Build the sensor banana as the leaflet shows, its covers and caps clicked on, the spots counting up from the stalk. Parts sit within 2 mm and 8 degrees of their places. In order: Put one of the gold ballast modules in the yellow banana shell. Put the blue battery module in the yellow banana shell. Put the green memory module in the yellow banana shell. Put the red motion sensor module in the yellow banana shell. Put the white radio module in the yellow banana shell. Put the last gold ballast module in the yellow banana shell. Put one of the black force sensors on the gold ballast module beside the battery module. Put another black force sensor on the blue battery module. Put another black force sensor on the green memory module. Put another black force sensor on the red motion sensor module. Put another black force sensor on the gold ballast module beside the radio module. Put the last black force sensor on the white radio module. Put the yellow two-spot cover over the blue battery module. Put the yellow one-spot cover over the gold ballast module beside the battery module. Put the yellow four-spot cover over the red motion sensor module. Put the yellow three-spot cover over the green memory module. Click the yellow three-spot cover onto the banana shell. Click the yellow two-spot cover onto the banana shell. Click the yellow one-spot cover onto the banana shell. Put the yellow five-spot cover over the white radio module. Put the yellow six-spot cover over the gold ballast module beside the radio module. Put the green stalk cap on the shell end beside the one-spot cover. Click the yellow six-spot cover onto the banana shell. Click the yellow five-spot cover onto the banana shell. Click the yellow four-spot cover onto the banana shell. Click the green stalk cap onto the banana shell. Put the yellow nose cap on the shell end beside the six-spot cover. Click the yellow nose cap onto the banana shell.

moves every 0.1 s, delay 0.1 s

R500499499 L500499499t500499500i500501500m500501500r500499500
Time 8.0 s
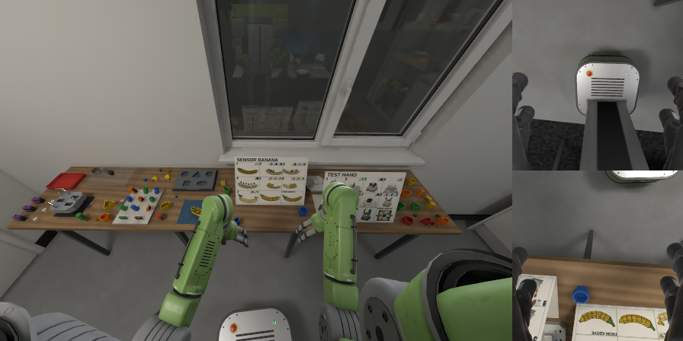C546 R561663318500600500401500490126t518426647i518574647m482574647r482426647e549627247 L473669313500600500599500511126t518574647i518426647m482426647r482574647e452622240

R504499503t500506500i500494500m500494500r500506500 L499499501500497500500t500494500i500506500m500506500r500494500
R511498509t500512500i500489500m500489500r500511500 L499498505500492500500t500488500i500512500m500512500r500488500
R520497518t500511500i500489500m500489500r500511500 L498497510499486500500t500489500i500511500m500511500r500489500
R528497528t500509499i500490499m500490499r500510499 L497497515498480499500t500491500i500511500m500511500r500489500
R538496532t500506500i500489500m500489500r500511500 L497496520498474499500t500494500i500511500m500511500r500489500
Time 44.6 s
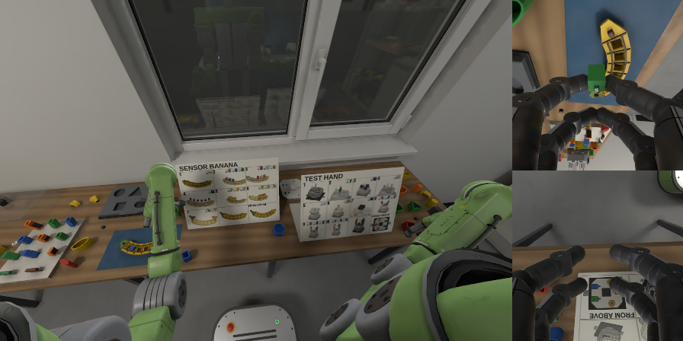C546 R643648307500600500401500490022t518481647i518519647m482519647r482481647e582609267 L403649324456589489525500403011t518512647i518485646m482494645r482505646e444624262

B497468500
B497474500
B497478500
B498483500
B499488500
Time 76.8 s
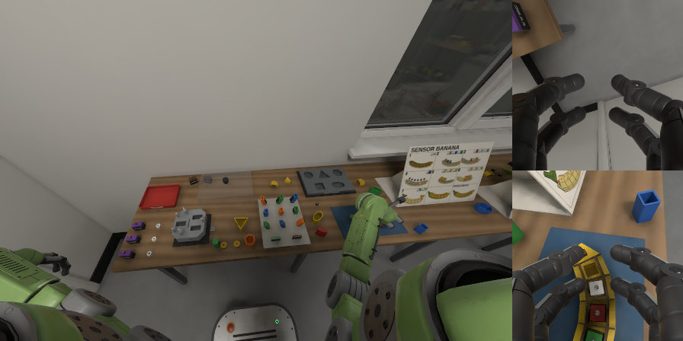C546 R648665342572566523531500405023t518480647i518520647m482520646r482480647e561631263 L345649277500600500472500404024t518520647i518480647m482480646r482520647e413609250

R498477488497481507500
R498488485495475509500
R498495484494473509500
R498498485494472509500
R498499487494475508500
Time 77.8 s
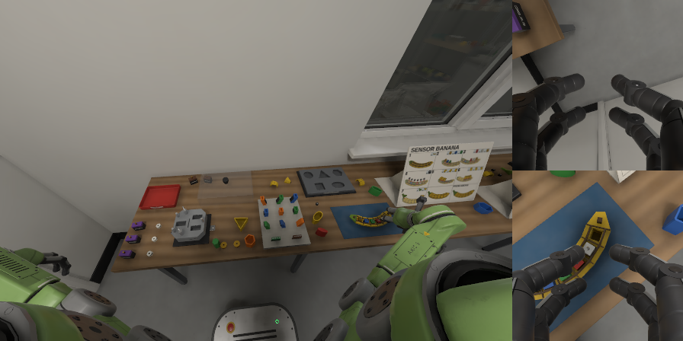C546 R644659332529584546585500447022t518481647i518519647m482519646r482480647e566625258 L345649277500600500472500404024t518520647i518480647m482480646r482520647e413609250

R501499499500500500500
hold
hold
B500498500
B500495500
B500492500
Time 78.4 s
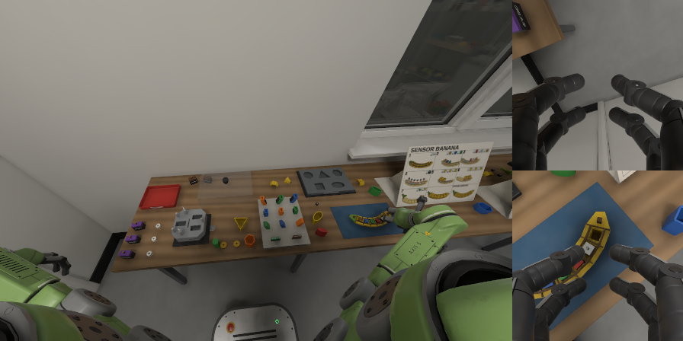C546 R644658332529584546585500447022t518481647i518519647m482519646r482480647e567624258 L346649277500600500472500404024t518520647i518480647m482480646r482520647e414609250

B499488500
B499484500
B499481500
B499478500
B499475500
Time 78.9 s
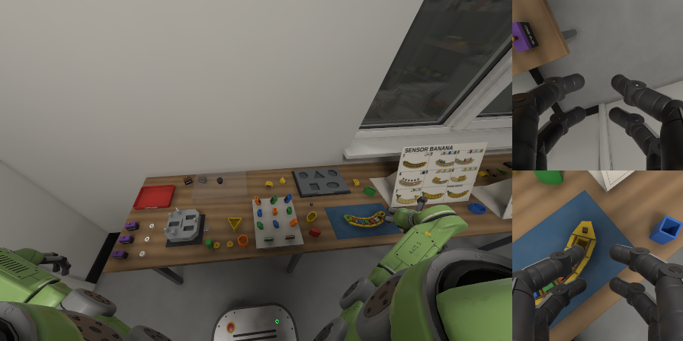C546 R644658332529584546585500447022t518481647i518519647m482519646r482480647e567625258 L346649277500600500472500404024t518520647i518480647m482480646r482520647e413609250

B499472500
B499469500
B499465500
B499462500
B499459500
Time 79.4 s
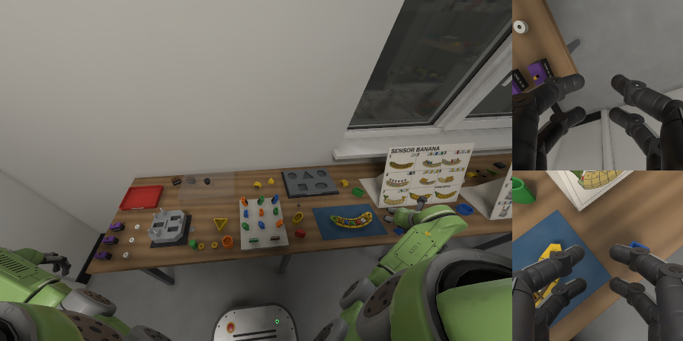C546 R644658332529584546585500447022t518481647i518519647m482519646r482480647e567625258 L346649277500600500472500404024t518520647i518480647m482480646r482520647e414609250

B499456500
B498454500
B498451500
B498449500
B498446500
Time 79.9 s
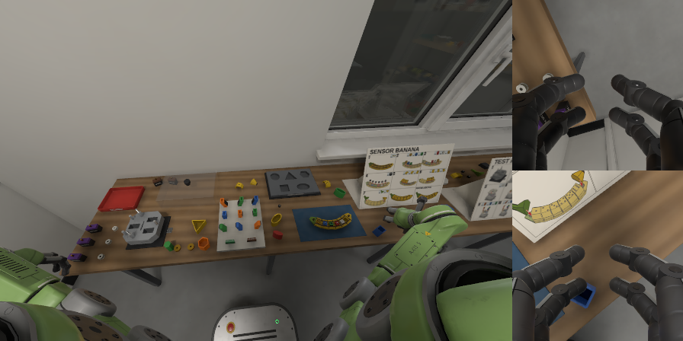C546 R644658332529584546585500447022t518481647i518519647m482519646r482480647e567625258 L346649277500600500472500404024t518520647i518480647m482480646r482520647e413609250

B498444500
B498442500
B498440500
B498438500
B498436500
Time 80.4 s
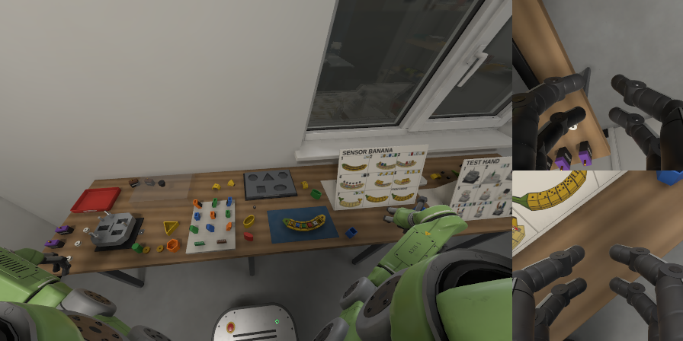C546 R644658332529584546585500447022t518481647i518519647m482519646r482480647e567625258 L346649277500600500472500404024t518520647i518480647m482480646r482520647e413609250

B497434499
B497433499
B498432500
B498430500
B497429500
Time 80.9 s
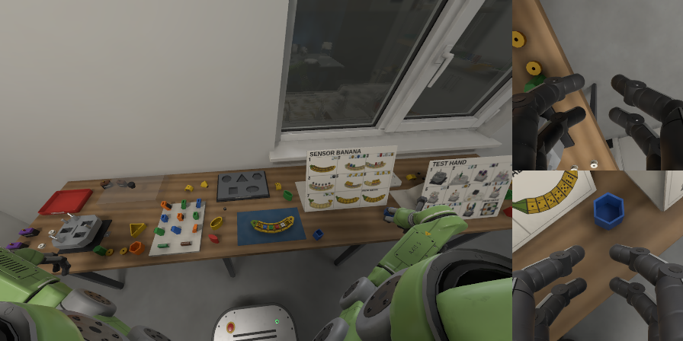C546 R644658332529584546585500447022t518481647i518519647m482519646r482480647e567625258 L345649277500600500472500404024t518520647i518480647m482480646r482520647e413609250

B497429500
B498428500
B498427500
B497428500
B497427500
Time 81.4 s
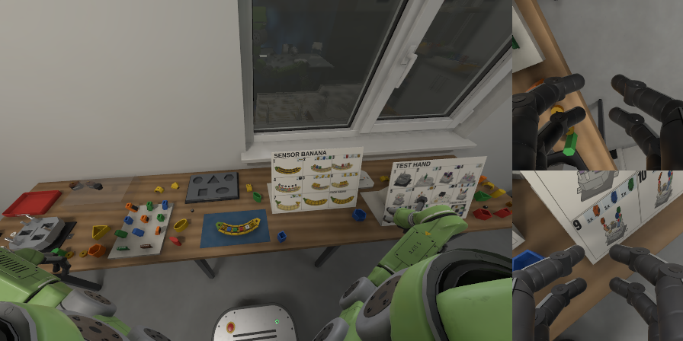C546 R644659332529584546585500447022t518481647i518519647m482519646r482480647e566624258 L345648277500600500472500404024t518520647i518480647m482480646r482520647e413609250

B498427500
B498428500
B497427500
B497428500
B497428500
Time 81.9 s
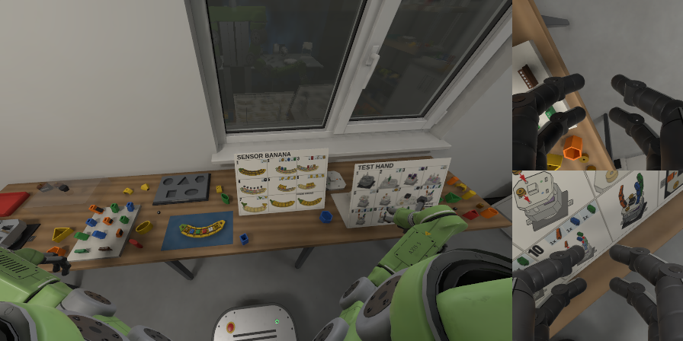C546 R644659332529584546585500447022t518481647i518519647m482519646r482480647e567625258 L345649277500600500472500404024t518520647i518480647m482480646r482520647e413609250

B497429500
B498430500
B498431500
B498433500
B497435500
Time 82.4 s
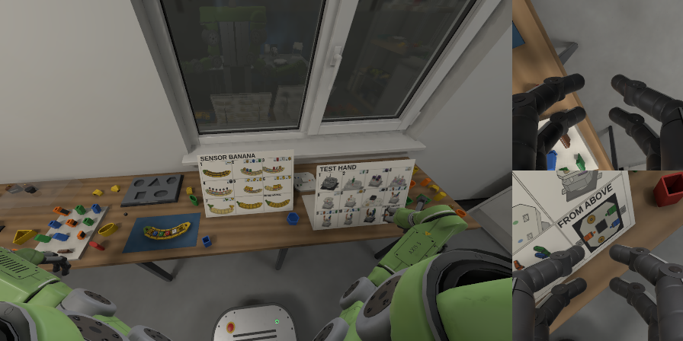C546 R644659332528584546585500447022t518481647i518519647m482519646r482480647e566624258 L345648277500600500472500404024t518520647i518480647m482480646r482520647e413609250

B497436500
B498438500
B498439500
B498441500
B498443499
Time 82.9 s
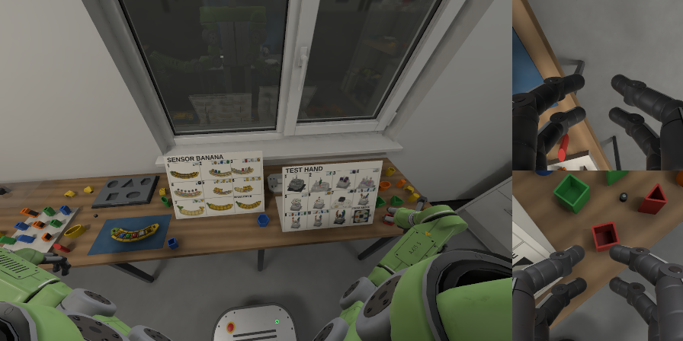C546 R644659332529584546585500447022t518481647i518519647m482519646r482480647e566625258 L345648277500600500472500404024t518520647i518480647m482480646r482520647e413609250

B498445499
B498448500
B498450500
B498453500
B499456500
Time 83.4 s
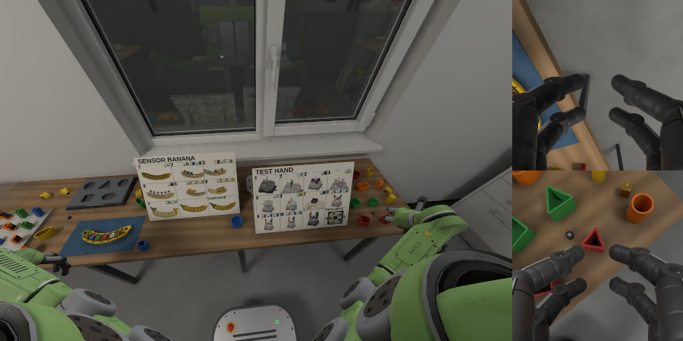C546 R644659332528584546585500447022t518481647i518519647m482519646r482480647e566624258 L345648277500600500472500404024t518520647i518480647m482480646r482520647e413609250

B499458500
B499462500
B499465500
B499467500
B498470500
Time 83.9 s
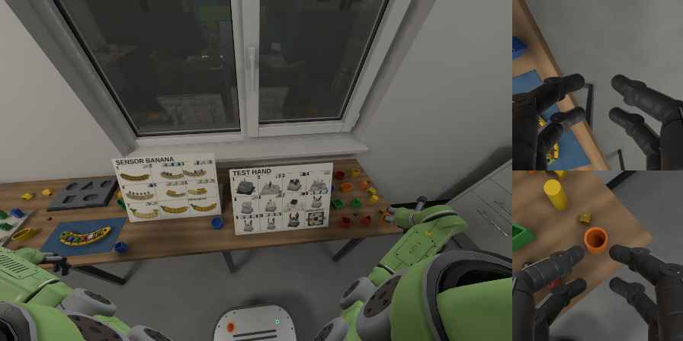C546 R644659332529584546585500447022t518481647i518519647m482519646r482480647e566624258 L345648277500600500472500404024t518520647i518480647m482480646r482520647e413609250

B499474500
B499478500
B499481500
B499484500
B500487500
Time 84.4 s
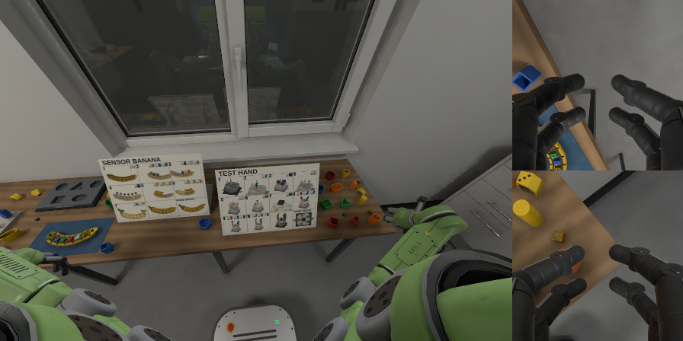C546 R644659332529584546585500447022t518481647i518519647m482519646r482480647e566624258 L345648277500600500472500404024t518520647i518480647m482480646r482520647e413609250

B500490500
B500494500
hold
hold
hold
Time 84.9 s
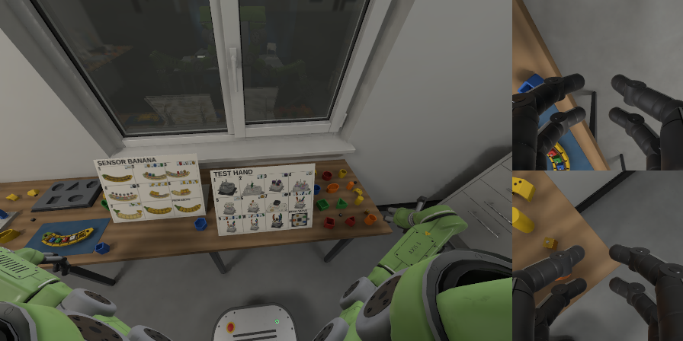C546 R644659332529584546585500447022t518481647i518519647m482519646r482480647e566624258 L345648277500600500472500404024t518520647i518480647m482480646r482520647e413609250

hold
hold
hold
R498500508
R494500519
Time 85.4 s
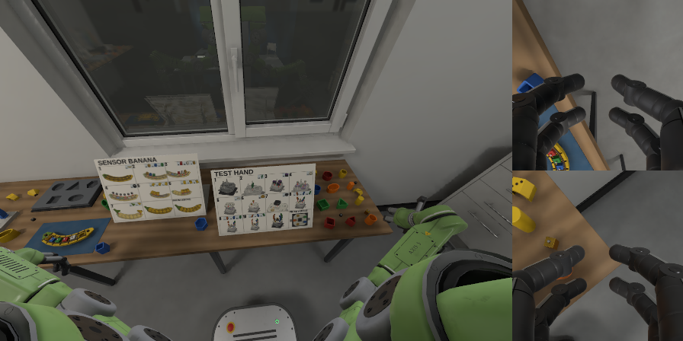C546 R644658334529584546585500447022t518481647i518519647m482519646r482480647e567624259 L345648277500600500472500404024t518520647i518480647m482480646r482520647e413609250

R489501531
R486502540
R486507542
R488513537
R493517523
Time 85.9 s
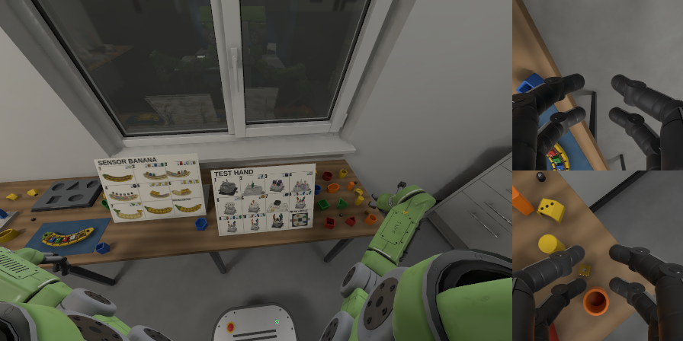C546 R637662354529584546585500447022t518481647i518519647m482519646r482480647e569624268 L345649277500600500472500404024t518520647i518480647m482480646r482520647e413609250

R497517508
R499510500
hold
R500500499
hold
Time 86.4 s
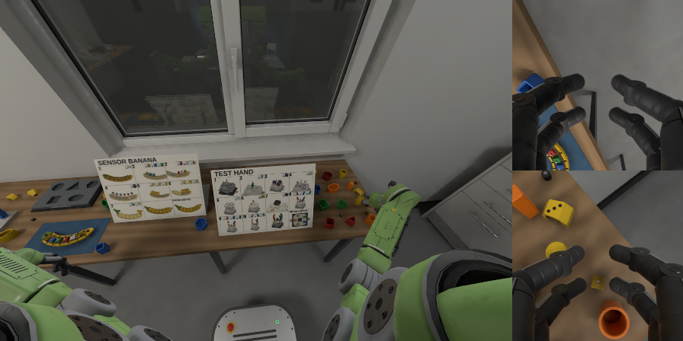C546 R636667356529584546585500447022t518481647i518519647m482519646r482480647e569625269 L345648277500600500472500404024t518520647i518480647m482480646r482520647e413609250

hold
R501505499
R501510499
R500515499
R500516500
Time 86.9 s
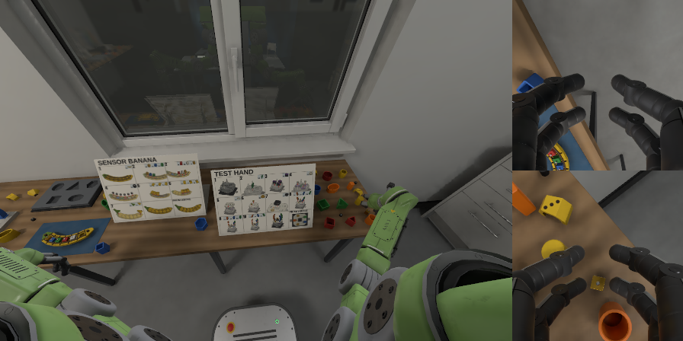C546 R636671356528584546585500447022t518481647i518519647m482519646r482480647e569626268 L345648277500600500472500404024t518520647i518480647m482480646r482520647e413609250

R501514499
R501510499t500503500i500497500m500498500r500503500
R500506499t500506500i500495500m500496500r500505500
R500503499i500495500m500496500r500505500
Rt500506500i500495500m500496500r500505500
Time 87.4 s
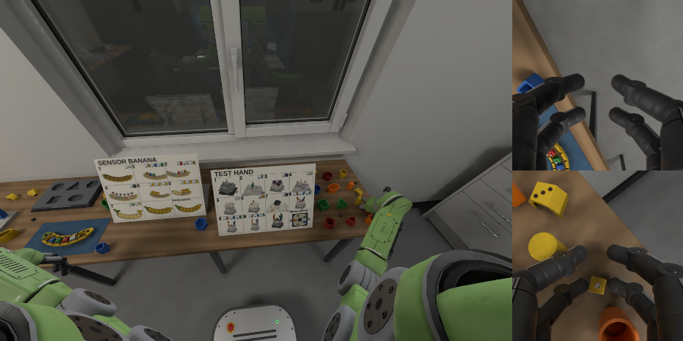C546 R636676356529584546585500447013t518486647i518515647m482516646r482484647e569628268 L345648277500600500472500404024t518520647i518480647m482480646r482520647e413609250

Rt500506500i500495500m500496500r500505500
Rt500506500i500495500m500501500r500501500
Rt500506500i500495500m500501500r500500499
Rt500505500i500495500
Ri500495500
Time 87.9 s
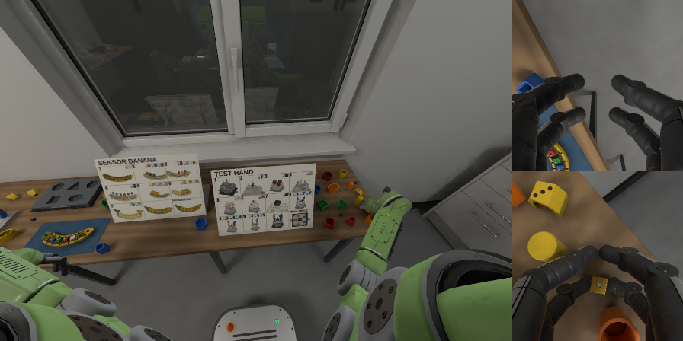C546 R636676356529584546585500447000t518494647i518509647m482517647r482485647e569628268 L345649277500600500472500404024t518520647i518480647m482480646r482520647e413609250

R500498499t500503498i500496498m500495498r500506498
R500490499i500495497m500494498r500507498
R500479500
R499465500t500504499i500495498m500494499r500506499
R496454500
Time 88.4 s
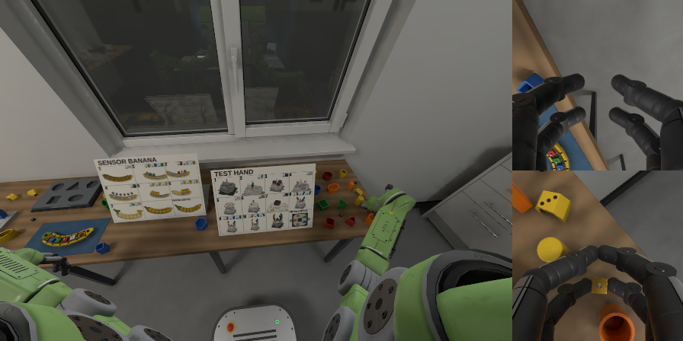C546 R636668356529584546585500447000t518495647i518507646m482516647r482487646e569626268 L345648277500600500472500404024t518520647i518480647m482480646r482520647e413609250

R485449501t500504498m500494498
R473447502
R464448502499501500500
R459451502i500495498r500506498
R457452503500501501500t500503499
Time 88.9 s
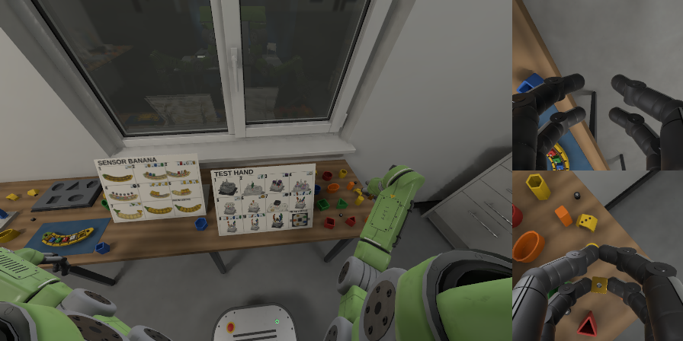C546 R621640357530584546584499446000t518495646i518508647m482516647r482487647e565619269 L345649277500600500472500404024t518520647i518480647m482480646r482520647e413609250

R458453503500501501500i500496498
R457453501
R456453499499501501500
R456453499e491485515 Le500499500
R455454500499501501500e491486519
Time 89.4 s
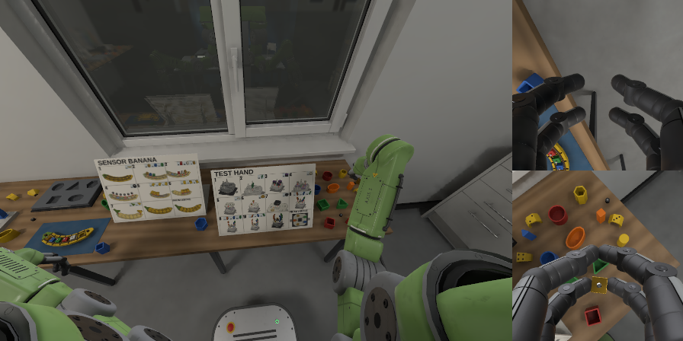C546 R597614358531584546583500445000t518495646i518508646m482516647r482487647e559610272 L345648277500600500472500404024t518520647i518480647m482480646r482520647e413609250

R453459502e488484519
R450466502500501500500t500502498e484484516
R445487497500502500500e479494503
R442507492
R442520486499501501500
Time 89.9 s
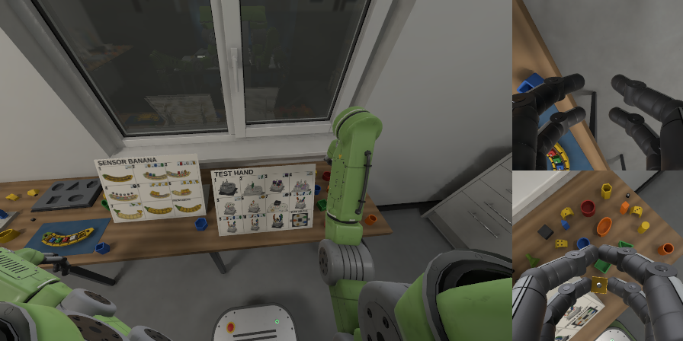C546 R569604357532583545582500442000t518495646i518508646m482516647r482487647e549607275 L346649277500600500472500404024t518520647i518480647m482480646r482520647e414609250

R445524482499501501500t500503499
R447526479500501501500
R448527477500502501500
R448527475
R448527474499501500500
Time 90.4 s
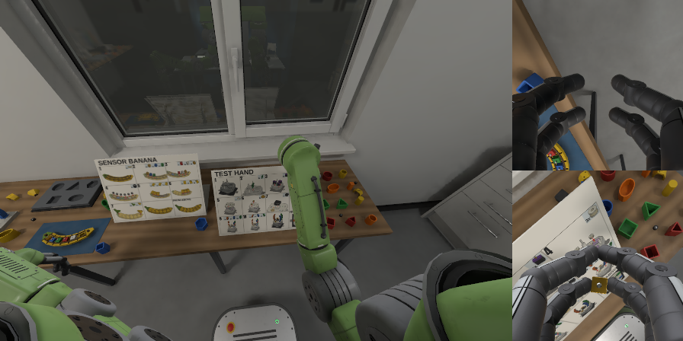C546 R539617345533583544580500440000t518495646i518508646m482516647r482487647e542614263 L346649277500600500472500404024t518520647i518480647m482480646r482520647e414609250

R448528474499502500500
R449528475
R448528476499501501500
R447528478499501501500e487502497
R447527479499501501500
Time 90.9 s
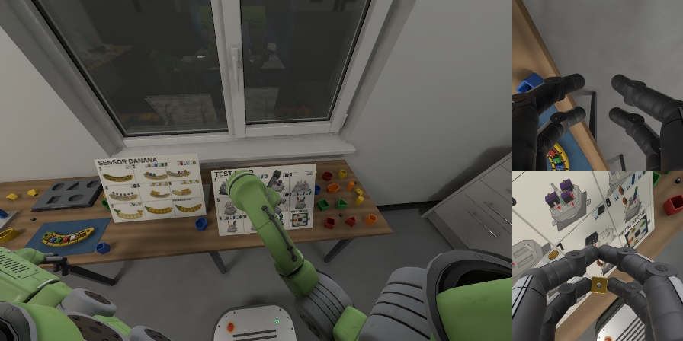C546 R511632333534584543578500438000t518495646i518508646m482516647r482487647e537618258 L346649277500600500472500404024t518520647i518480647m482480646r482520647e414609250

R447527479500502501500
R446528480t500502499
R446528480500501501500
R446527480i500497499
R447526481499501501500
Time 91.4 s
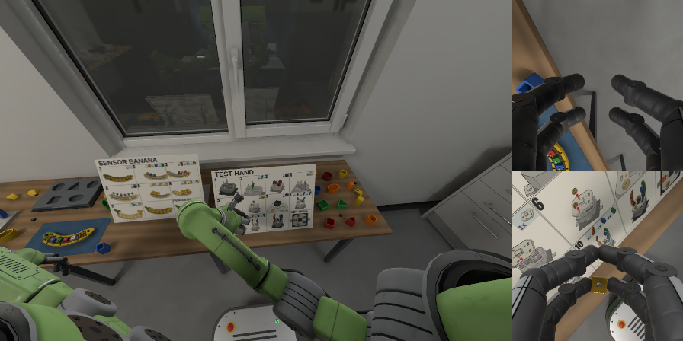C546 R481648322536583542576499435000t518494646i518507646m482516647r482487647e523620260 L346649277500600500472500404024t518520647i518480647m482480646r482520647e414609250

R452523482
R459520484500501502500
R470515488
R480510492
R491505495
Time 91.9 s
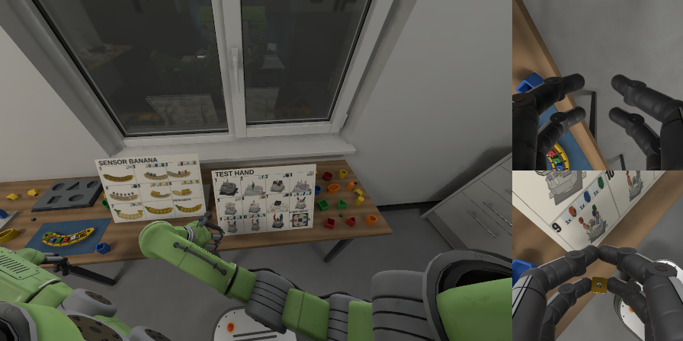C546 R461658315536584541575500434000t518494646i518508646m482516647r482487647e509621261 L346649277500600500472500404024t518520647i518480647m482480646r482520647e415609250

R498501498
hold
Rt500503499
hold
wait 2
R502498499
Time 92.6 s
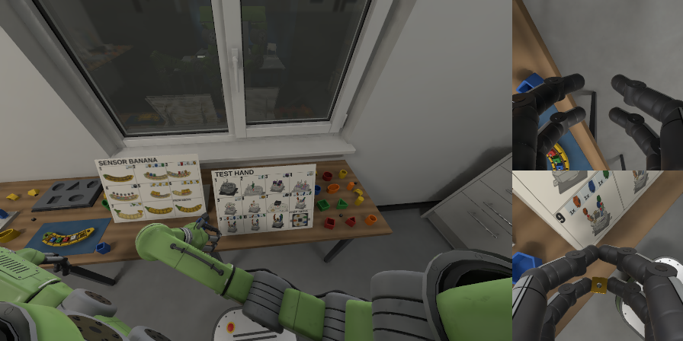C546 R461658315536584541575500434000t518495646i518508646m482516647r482487647e509621261 L346649277500600500472500404024t518520647i518480647m482480646r482520647e414609250

Re501482500
R501499499
hold
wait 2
B500503500
B501508500
